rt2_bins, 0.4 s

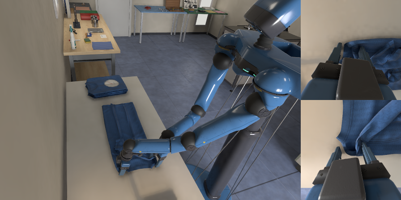R 459 88 18, 24 7 -97, 45 -89 5, 66. L 668 143 17, 21 -3 -98, 12 -99 5, 56. Base. Camera 640 822 1061, -11 -79 -60, -99 7 10

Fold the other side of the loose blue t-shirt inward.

0 129 124 126 128 128 128 186 129 125 127 128 128 128 212 128 128 128
